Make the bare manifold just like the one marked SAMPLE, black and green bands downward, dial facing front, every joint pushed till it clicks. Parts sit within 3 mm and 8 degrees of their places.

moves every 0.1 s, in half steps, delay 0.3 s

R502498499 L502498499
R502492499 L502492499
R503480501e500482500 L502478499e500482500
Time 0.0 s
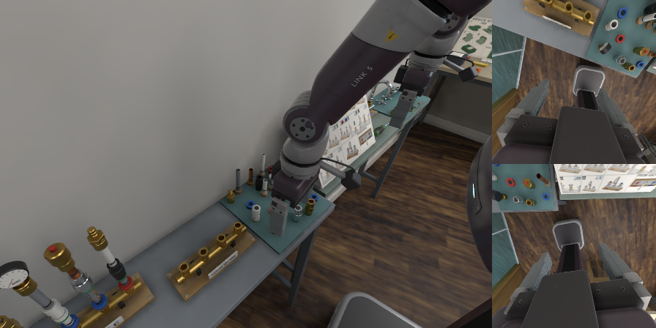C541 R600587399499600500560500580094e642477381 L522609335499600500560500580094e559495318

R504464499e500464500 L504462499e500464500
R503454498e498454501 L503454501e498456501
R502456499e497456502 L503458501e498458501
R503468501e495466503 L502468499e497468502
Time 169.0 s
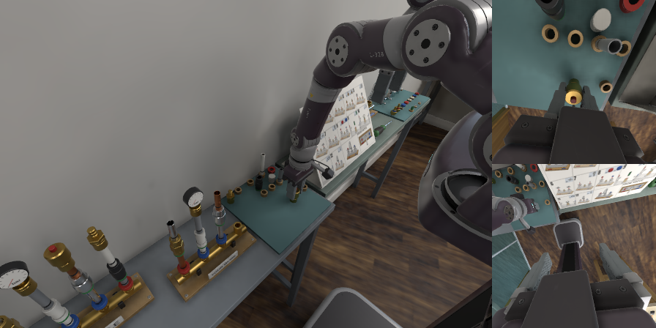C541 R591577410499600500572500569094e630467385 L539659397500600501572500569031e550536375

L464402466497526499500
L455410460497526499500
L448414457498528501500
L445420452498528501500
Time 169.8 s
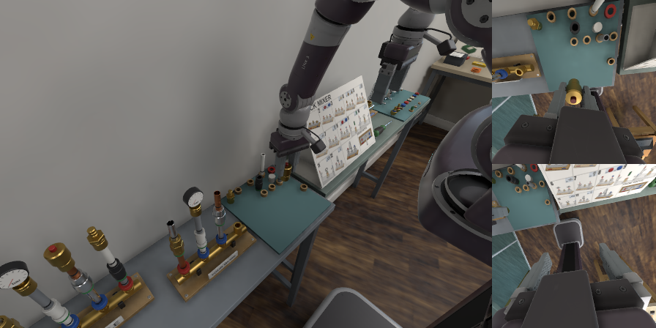C541 R591577410499600500572501569094e630467385 L526624386499600501590500543031e544504360

L432438440498528501500
L429442439498528501500
L428446437497528499500
L424450435498528501500
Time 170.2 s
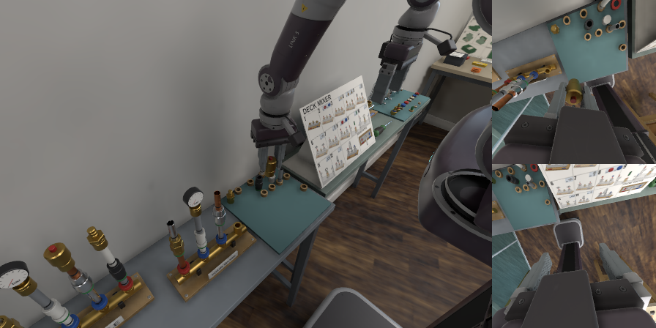C541 R591577410499600500572501569094e630467385 L512610374499600501597500525031e540493348

L424456435498526501500
L429464439498524501500
L439476447498522501500
L455492460
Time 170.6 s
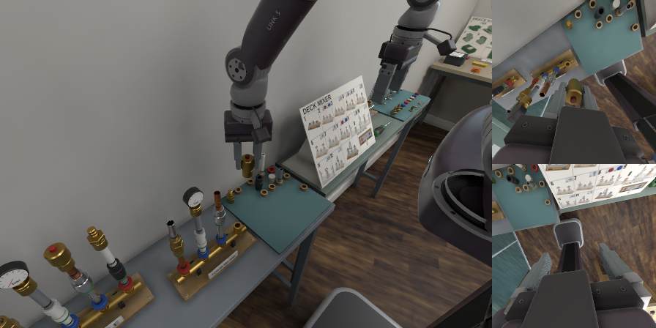C541 R591577410499600500572501569094e630467385 L497599362500600501600500505031e536488337

L471504474499506503500
L487504487
hold
hold
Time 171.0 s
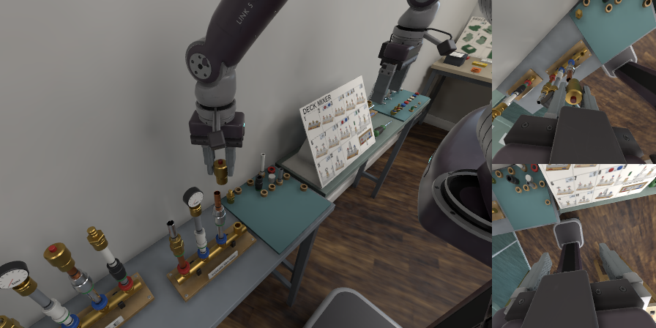C541 R591577410499600500572500569094e630467385 L485594351500600500600500490031e531488330

hold
hold
hold
hold
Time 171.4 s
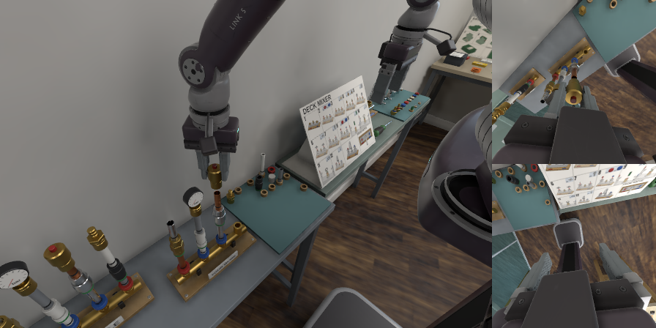C541 R591577410499600500572500569094e630467385 L483595349499600500599501489031e530489330

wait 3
L503508501
L503520501502500499500
L503524501
L502520499
L502514499
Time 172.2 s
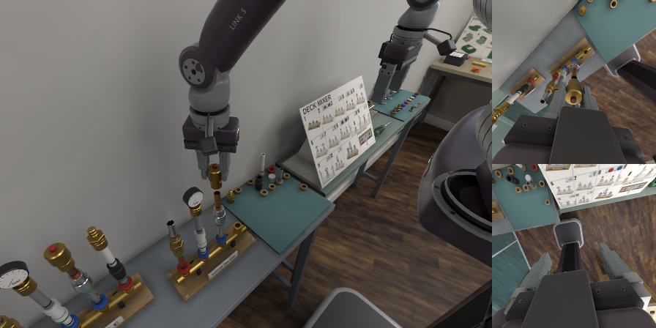C541 R591577410499600500572500569094e630467385 L483596349499600500599501489031e529490330

L503508498
L504506499
L504506499
L503506501
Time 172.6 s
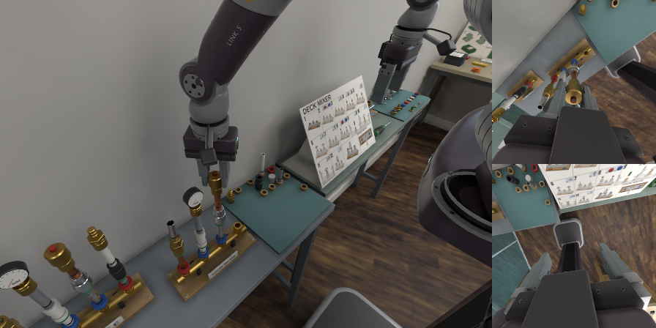C541 R591577410499600500572500569094e630467385 L482601349499600501599501489031e527492330

L502506499
hold
hold
hold
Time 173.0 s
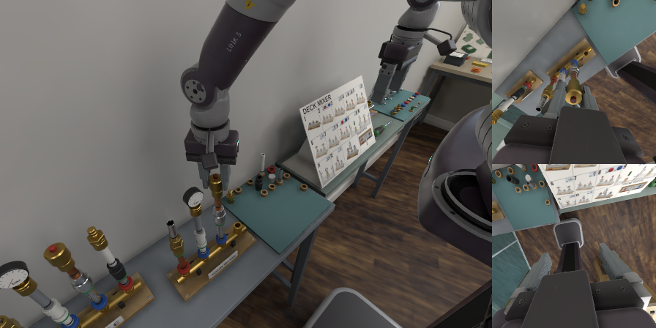C541 R591577410499600500572500569094e630467385 L482603349499600501599501489031e526494331

hold
hold
L506496501
hold
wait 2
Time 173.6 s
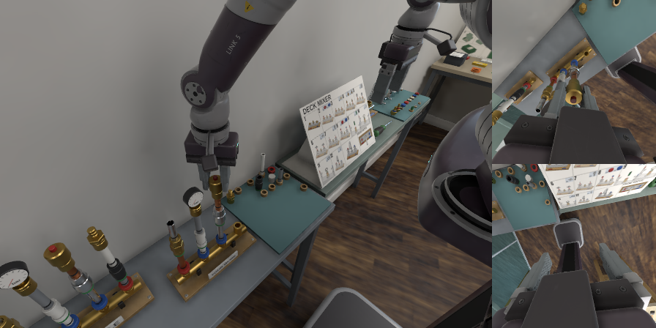C541 R591577410499600500572500569094e630467385 L482603349499600501599501489031e526494331

L503510498
L503522498
L503528501
L504524499
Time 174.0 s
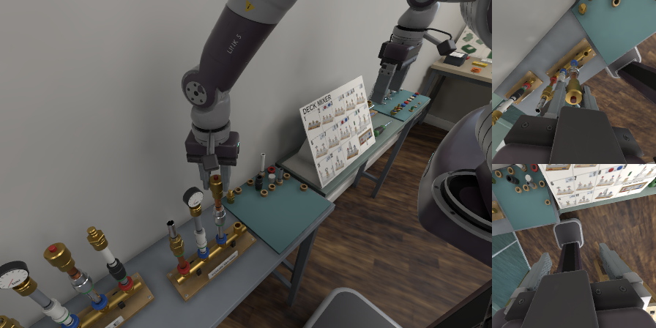C541 R591577410499600500572500569094e630467385 L483603349499600501599501489031e526494331

L504526499
L503526498
hold
hold
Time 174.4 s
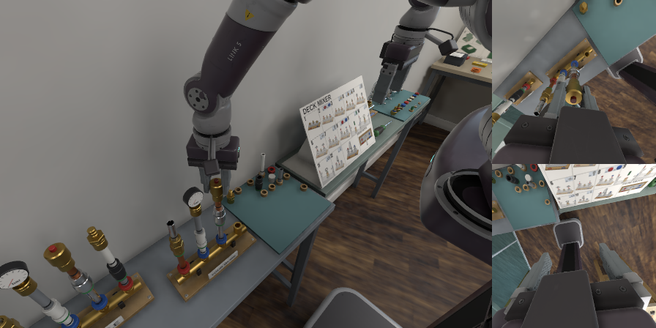C541 R592577410499600500572501569094e629467386 L483606350498600501599502489031e525496332

L503510498
L503498498
L503492498
L504490499
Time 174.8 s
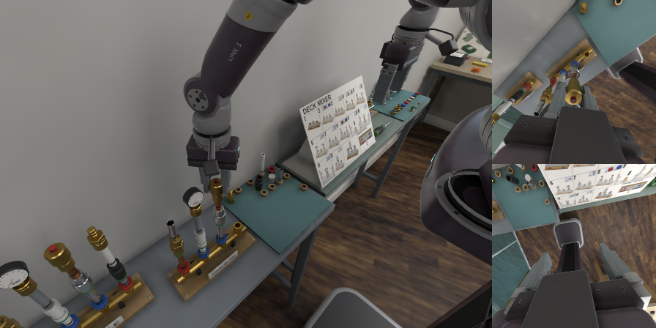C541 R592577410499600500572501569094e629467386 L483606350498600501599502489031e525496332

L504488499
hold
hold
hold
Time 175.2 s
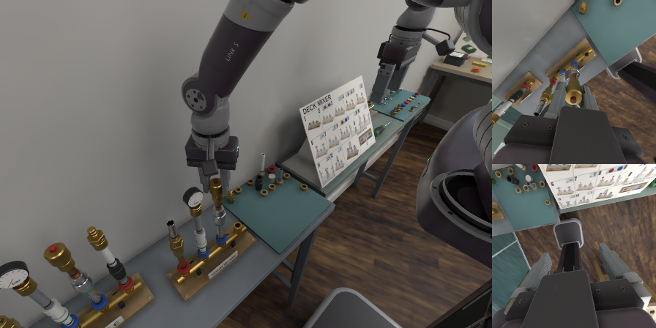C541 R590577410500600500572500569094e630467385 L482606350499600501599501489031e525495331

L504488499
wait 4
L504490499499500498513
hold
hold
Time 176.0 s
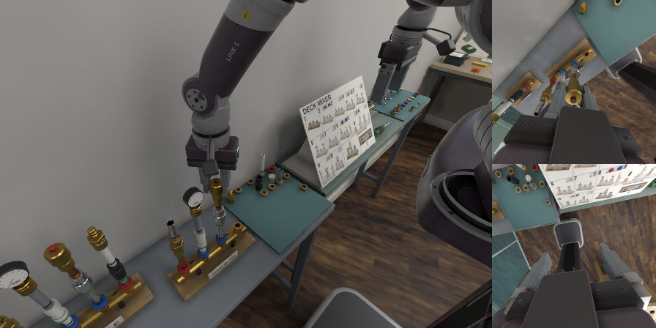C541 R591577410500600500572500569094e630467385 L482606349499600501599501489031e525495331

L506498498
L502498499
L502476499
L504450502501498502500
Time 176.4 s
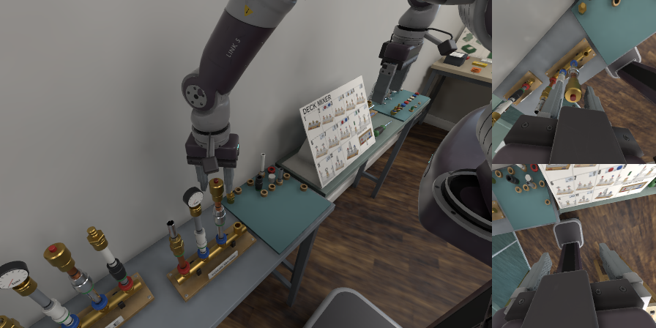C541 R591577410499600500572500569094e630467385 L483605349500600501599500489044e525495331

L520440530502494503500
L537446564504490502500
L550464591508484502500
L555482605511480502495
